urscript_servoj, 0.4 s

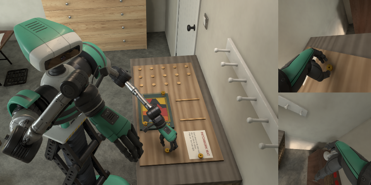R joints 120 43 -66 65 -103 106 -161, 508 -306 691, 0 0 -100, 100 0 0, 96, tips 15 -12 123, 21 106 124, 4 106 125, -13 107 122, -28 104 102. L joints 10 40 -32 103 23 -56 27, 459 200 59, -1 1 -100, -98 19 1, 34, tips 15 -22 124, 24 -71 125, 6 -71 125, -10 -40 66, -22 -39 60. Torso joints 441. Base. Camera 797 -716 1319, -36 66 -66, 89 45 -4
servoj([2.1014, 0.7441, -1.1474, 1.1357, -1.8026, 1.8447, -2.8016]) # right
rq_move(0) # right
set_thumb([0.015, -0.012, 0.123]) # right
set_index([0.021, 0.106, 0.124]) # right
set_middle([0.004, 0.106, 0.125]) # right
set_ring([-0.013, 0.107, 0.122]) # right
set_little([-0.028, 0.104, 0.102]) # right
servoj([0.1775, 0.6992, -0.5610, 1.8062, 0.4061, -0.9822, 0.4678]) # left
rq_move(165) # left
set_thumb([0.015, -0.022, 0.124]) # left
set_index([0.024, -0.071, 0.125]) # left
set_middle([0.006, -0.071, 0.125]) # left
set_ring([-0.010, -0.040, 0.066]) # left
set_little([-0.022, -0.039, 0.060]) # left
set_torso([0.441])
set_base([0.000, 0.000, 0.0000])

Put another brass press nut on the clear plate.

servoj([0.1735, 0.6924, -0.5664, 1.7881, 0.3980, -0.9647, 0.4639]) # left
rq_move(166) # left
set_thumb([0.015, -0.023, 0.124]) # left
set_middle([0.006, -0.072, 0.125]) # left
set_little([-0.021, -0.039, 0.060]) # left
set_base([0.000, 0.000, -0.0001])
